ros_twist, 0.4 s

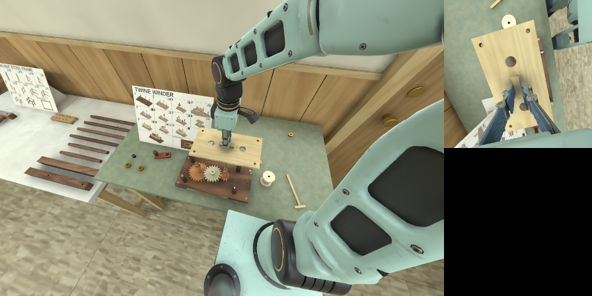R 326 231 235, 1 0 -100, -100 -4 -1, 18. Base. Camera -11 155 692, 55 16 -82, 27 -96 0

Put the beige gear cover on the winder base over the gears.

twist: {linear: {x: -0.129, y: 0.109, z: 0.000}, angular: {x: 0.00, y: 0.00, z: 0.00}}
gripper: {position: 0.000}
cmd_vel: {linear: {x: 0.000, y: 0.000}, angular: {z: 0.000}}
